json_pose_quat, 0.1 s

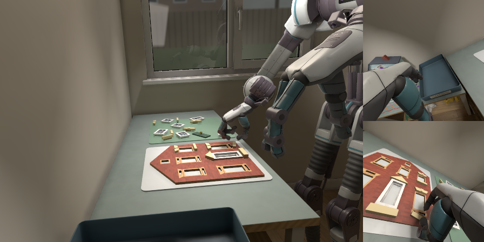R 462 -136 40, 0 0 -100, 88 -48 1, 11, tips 24 36 133, 26 80 135, 8 54 93. L 673 483 282, 0 0 -100, -100 0 0, 119, tips 21 13 152, 30 -130 154, 6 -130 154. Base. Camera 977 780 418, -28 -92 -26, -95 30 -5
{"right": {"position": [0.462, -0.136, 0.040], "rotation": [0.002, 0.861, 0.508, 0.001], "gripper": 0.011, "thumb": [0.024, 0.036, 0.133], "index": [0.026, 0.080, 0.135], "middle": [0.008, 0.054, 0.093]}, "left": {"position": [0.673, 0.483, 0.282], "rotation": [0.000, -0.707, 0.707, 0.000], "gripper": 0.119, "thumb": [0.021, 0.013, 0.152], "index": [0.030, -0.130, 0.154], "middle": [0.006, -0.130, 0.154]}, "base": [0.000, 0.000, 0.000]}

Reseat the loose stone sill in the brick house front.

{"right": {"position": [0.463, -0.135, 0.034], "rotation": [0.002, 0.862, 0.506, 0.001]}}
